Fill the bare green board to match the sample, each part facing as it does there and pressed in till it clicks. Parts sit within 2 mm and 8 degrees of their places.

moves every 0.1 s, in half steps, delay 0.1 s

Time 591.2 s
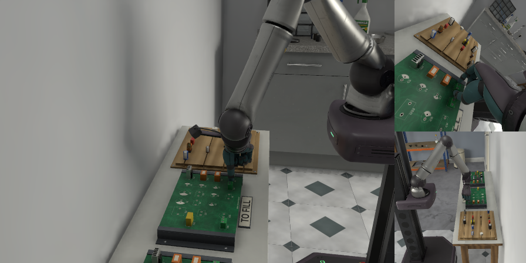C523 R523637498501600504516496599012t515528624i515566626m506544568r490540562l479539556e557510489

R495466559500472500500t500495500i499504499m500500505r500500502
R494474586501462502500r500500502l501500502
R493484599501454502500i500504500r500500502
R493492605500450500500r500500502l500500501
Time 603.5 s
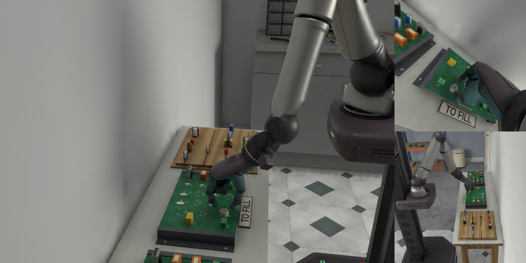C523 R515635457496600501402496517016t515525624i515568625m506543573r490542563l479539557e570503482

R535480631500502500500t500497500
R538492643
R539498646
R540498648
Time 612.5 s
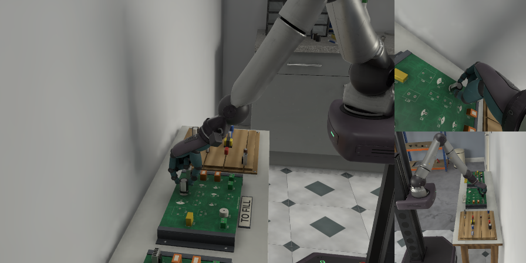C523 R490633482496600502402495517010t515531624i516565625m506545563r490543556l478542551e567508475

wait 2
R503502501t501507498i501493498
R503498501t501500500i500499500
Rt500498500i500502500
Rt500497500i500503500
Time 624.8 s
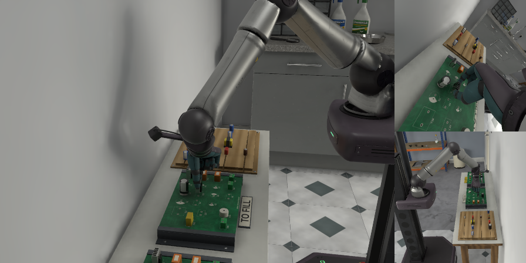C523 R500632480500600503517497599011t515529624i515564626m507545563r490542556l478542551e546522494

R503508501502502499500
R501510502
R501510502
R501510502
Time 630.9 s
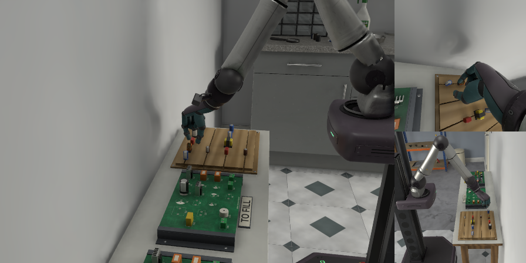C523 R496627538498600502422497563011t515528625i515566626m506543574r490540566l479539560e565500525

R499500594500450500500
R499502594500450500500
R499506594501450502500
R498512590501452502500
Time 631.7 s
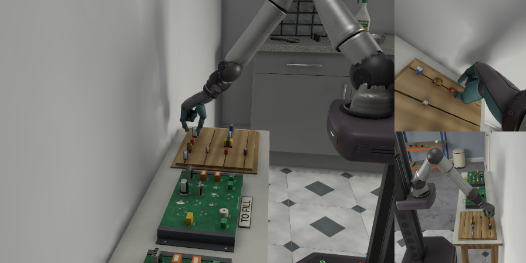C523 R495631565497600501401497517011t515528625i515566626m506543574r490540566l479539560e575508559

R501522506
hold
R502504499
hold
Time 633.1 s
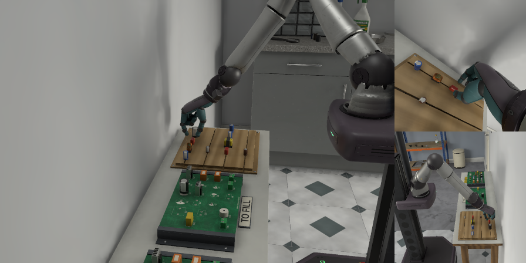C523 R494635566496600500401496514011t515528625i515566626m506543574r490540566l479539560e576513567

R502508499500504500500
R502516499500506500500
R502522499
R502524499t500507500i500494500
R503520501
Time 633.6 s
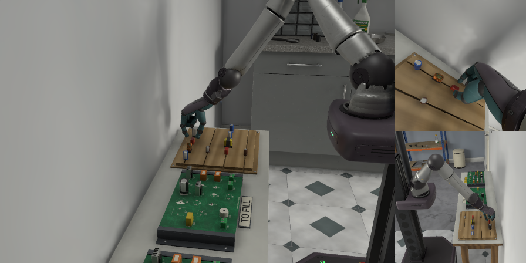C523 R494637566496600500401496516011t515528625i515566626m506543574r490540566l479539560e575515567

R503514501t500507500i501494500
Rt500506500i501494500
Rt500501500
R501502497t501506498i501493498m500500499r500500499l500500499
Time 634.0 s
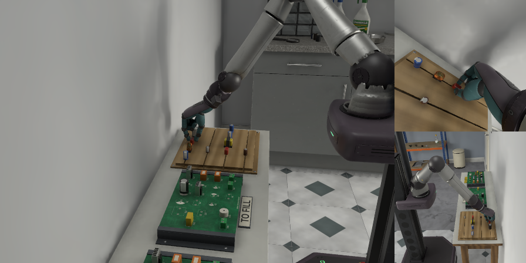C523 R494640566496600500401496517001t515535625i516559626m506543574r490540566l479539560e574517568

Rt501512495i502488495m500500497r500500497l500500497
Rt502517493i503485493l501500497
R502500499m500500497r500500497
R502492499m500500497r500500497l501501498
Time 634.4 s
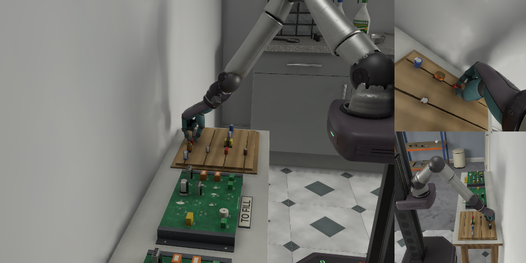C523 R494640566496600500401496517000t515536624i517558625m506544572r490540564l479539557e574517569

R500478500m500500497l500500498
R502458490m500500497r500500497l500500498
R507434475t502515495m500500497l500500498
R518430446m500500497r500501497l500501498
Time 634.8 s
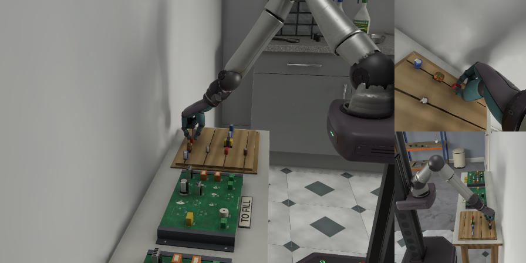C523 R494638566496600500401496517000t515537624i517558625m506544568r490540561l479540555e575515567

R528446409
R536468377m500500497r500501498l500501498e499450428
R541486362502500499500e490462432
R543494357
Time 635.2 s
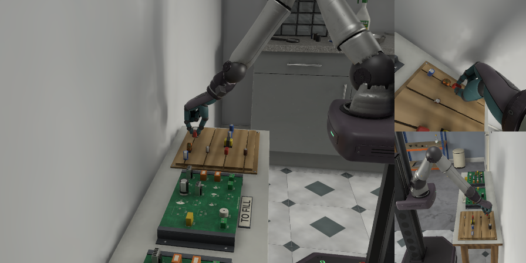C523 R498629554496600500401496517000t515537624i517558625m506544565r490541558l479541552e577505556

R545498356m500501499r499501499l500501499
R544498355
R544498355
R544498355t503515495r500501499e473490427
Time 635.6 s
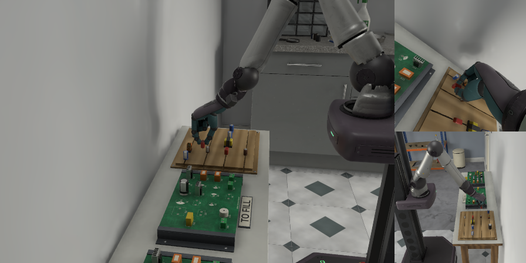C523 R503628534496600501402496517000t515537624i517558625m506544563r490542557l478542551e574501545

R546500354e472494429
R545500356
R545500356
R544502359
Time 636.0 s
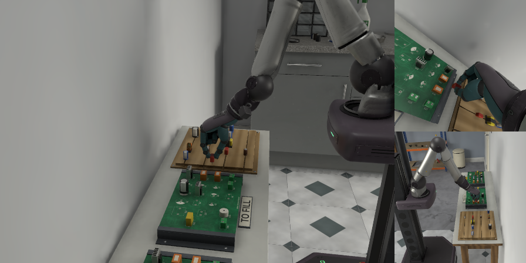C523 R510628510496600501402496517000t516537624i517558625m506545563r490543556l478542551e569499533

R544504361500498500500
R539512379e457524436
R529520407
R518524442
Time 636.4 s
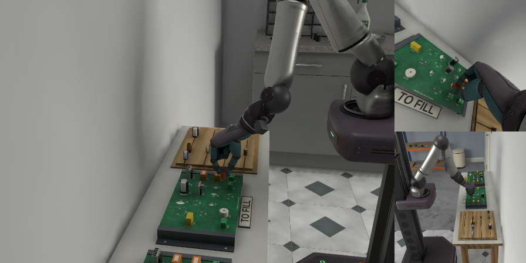C523 R517629485496600501401496516000t516537624i517558625m506545563r490543556l478542551e564501521

R511522471500500500500
R506518489
R504514498
R502512499
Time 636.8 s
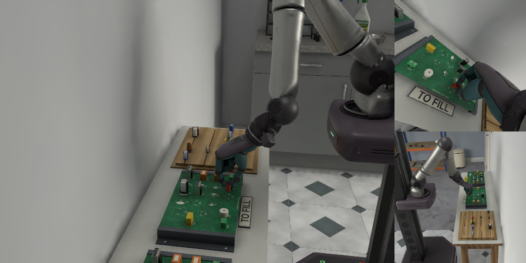C523 R519632477496600502401496516000t516537624i517558625m506545563r490543556l478542551e558505517

R503508501
hold
hold
R501500502
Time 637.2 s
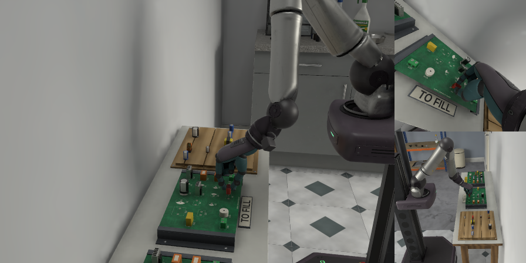C523 R520634477496600502401496516000t516537624i517558625m506545563r490543556l478542551e556506517

hold
Rt504515495
hold
hold
hold
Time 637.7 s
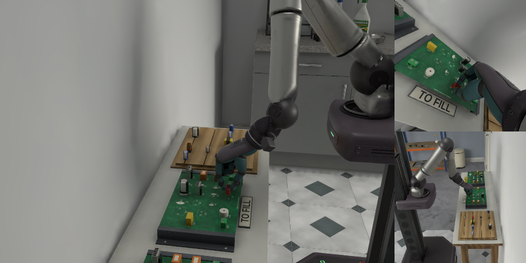C523 R519634477496600502401496516000t517537624i517558625m506545563r490543556l478542551e556507517

hold
R503500503
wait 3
R503500503
R504502505498498501500
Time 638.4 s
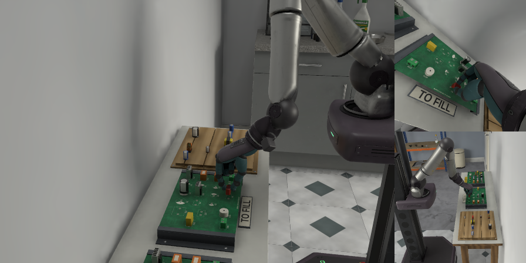C523 R520635477496600502401496516000t517536624i517558625m506545563r490543556l478542551e556507517

R504504505
R502506504
R503506501
R503506501
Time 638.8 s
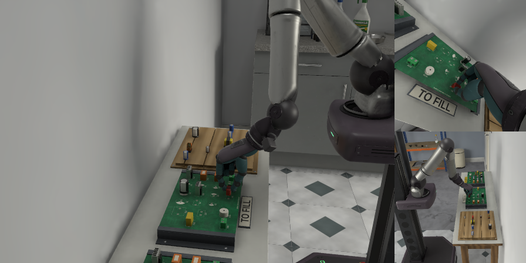C523 R520635478496600501401496516000t517536624i517558625m506545563r490543556l478542551e556507517

R503508501
R501510502
R501510502
R501510502
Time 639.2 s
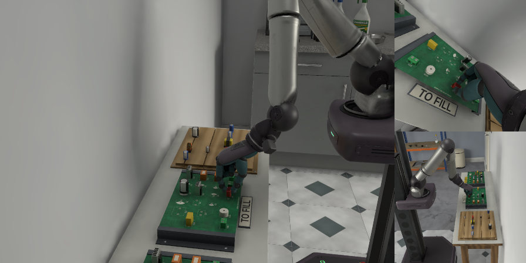C523 R520637478496600501401496515000t517536624i517558625m506545563r490543556l478542551e554508517

hold
Rt501515495i501485495
hold
hold
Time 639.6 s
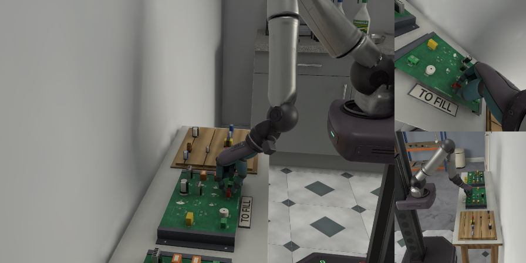C523 R520637477496600501401496515000t517537624i517558625m506545563r490543556l478542551e554509517

hold
R503502503t502511496i502489496
R503500503t501504499i501496499
Rt500499500i500501500
Rt500497500i499503500
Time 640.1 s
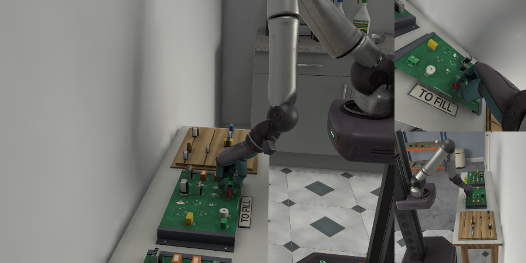C523 R520637477496600501401496515000t516536624i516558626m506545563r490543556l478542551e554509517

R502500504t500496500i499503500
hold
Rm500500502r500499502l500499501
R503496501t499499500m500499505r500499504l500498504
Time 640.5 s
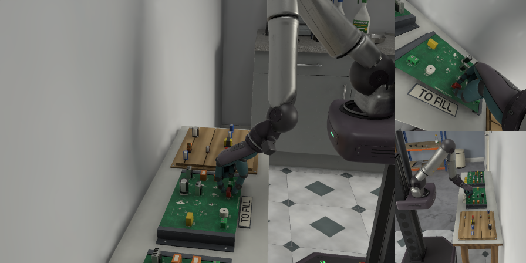C523 R520637478496600501401496515005t516533624i516562626m506545563r490543556l478542551e554509517

R502486504t499499500m500499504l501497504
R503476512m500499507r500499506l501499505
R503468542m500500504
R505468576t499497500i499503499m500501504r500499505l500500503
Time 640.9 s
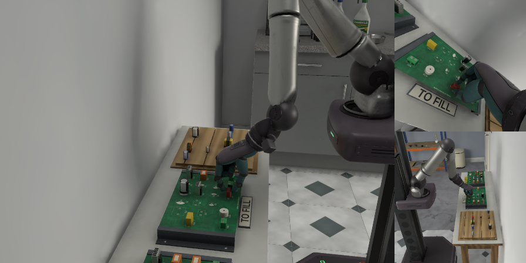C523 R520636478496600501401496515006t516531624i516562626m506543568r490541561l478539555e556507517

R507476611m500500502r500500502e555464568
R509486631m500500502r500500502l500500502e554472579
R509492642t500499500m500500502e553480586
R508496645l501500501e553486588
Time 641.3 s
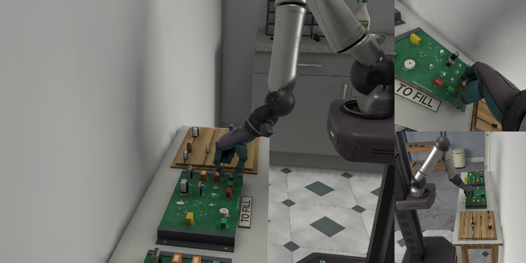C523 R520632493496600501401496515011t515529624i515565625m506543573r490540565l478539559e564501526

R509498647e556490589
R510500648500502500500e558494588
R510500648e562498588
R509500647e566504587
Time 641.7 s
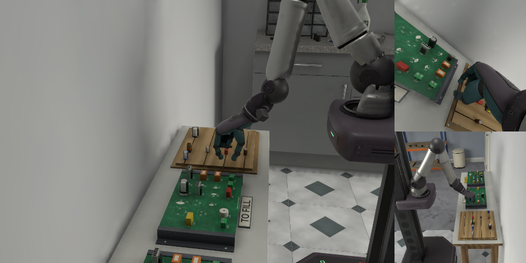C523 R521631516496600501401496515011t515529624i515565625m507544574r490540566l479539560e573499541

R508504638e563512584
R508510625e554518579
R507518593e536524567
R505522561e518524551
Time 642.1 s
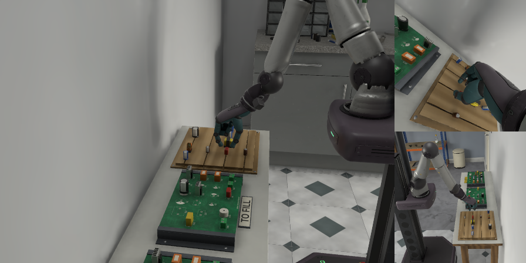C523 R522632539496600500401496516011t515529624i515566625m507544574r490540566l479539560e582501554

R503518532e503520532
R502512514e498512516
Re497506508
hold
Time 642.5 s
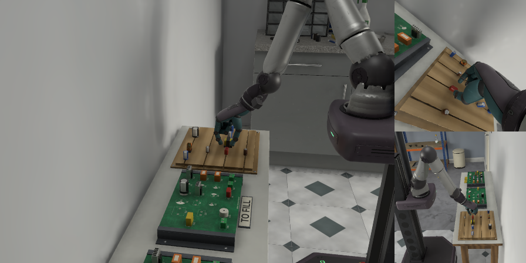C523 R522635546496600500401496516011t515529624i515566625m507544574r490540566l479539560e585504561

hold
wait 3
R501498497
hold
hold
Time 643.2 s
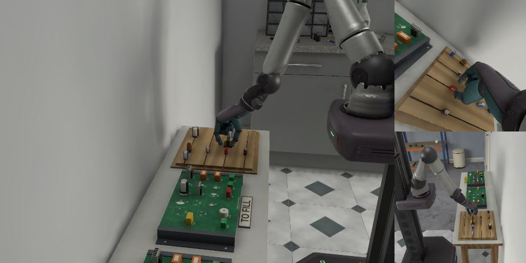C523 R522635547496600501401496516011t515529624i515566625m507544574r490540566l479539560e584504561

hold
R502508499
R504516498
R502522499500498500500
R502524499t500504500i500497500
